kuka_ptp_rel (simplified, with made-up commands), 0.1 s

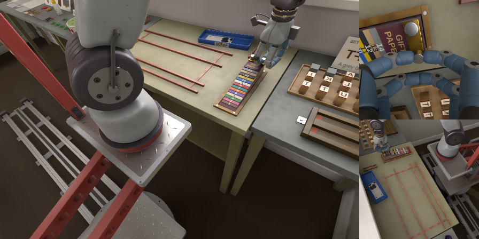R joints 25 30 117 0 33 -15, 744 -202 837, 1 0 -100, 98 -18 1, 9, tips 18 -13 130, 18 12 130, -18 5 129, -18 -5 129. Torso joints 351. Base. Camera 175 -313 1225, 43 44 -78, 60 -79 -11

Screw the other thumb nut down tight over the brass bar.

PTP_REL {A1 0.04, A2 -0.12, A3 0.21, A4 0.03, A5 -0.11, A6 3.07}
GRIP(0.0)
